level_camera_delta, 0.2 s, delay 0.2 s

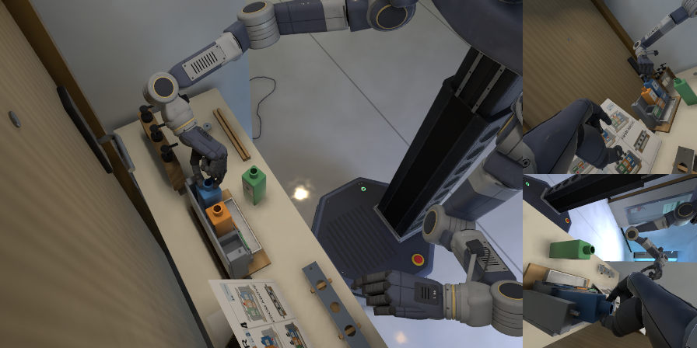R -133 852 465, -11 76 -64, 99 6 -10, 9, tips 15 30 124, 16 63 125, 6 45 63, -10 43 56, -22 42 51. L 195 803 201, -56 82 11, 80 57 -15, 26, tips 15 -19 124, 15 -75 125, 6 -43 74, -10 -41 66, -21 -39 60. Base. Camera 1058, -1 87 50, 100 1 0

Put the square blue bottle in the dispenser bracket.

R493507502498500496491t502518495i502484494r500499500l501499501 L500500500500500500501t500500500i500500500m500500500r500500500l500500500 B500500500
